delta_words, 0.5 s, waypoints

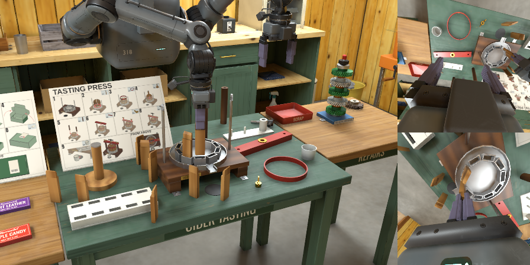R 8 527 1189, 0 100 -1, -10 1 100, 6. L 256 343 1286, 0 100 0, -92 0 -40, 94. Base. Camera 1518, 0 42 91, 100 -1 0

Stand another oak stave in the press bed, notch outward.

R down 8 away 1 tipaway 0 close 6 L right 0
